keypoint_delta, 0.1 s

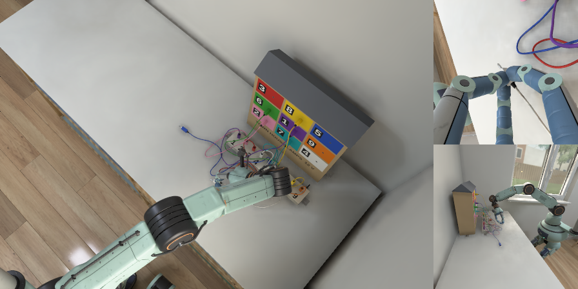R 20 1234 376, -65 73 22, 69 69 -23, 1, tips 0 -3 143, 10 3 145, -11 3 145. Base. Camera 1284, 1 92 38, 100 -1 0

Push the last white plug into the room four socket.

R500499499497496502503502500t500510494i479490486m521491486 B500500500
